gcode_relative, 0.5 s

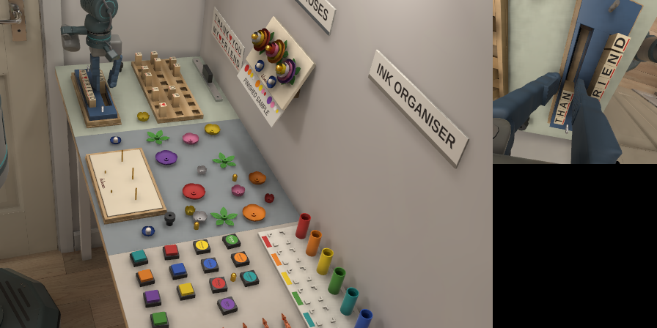R 479 61 896, -2 0 -100, -96 27 2, 26. Base. Camera -222 -1349 1886, 54 57 -62, 79 -60 13

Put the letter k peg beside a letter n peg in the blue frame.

G91 G1 X0.1 Y1.1 Z17.1 A0.0 B0.0 C0.0 S25.8
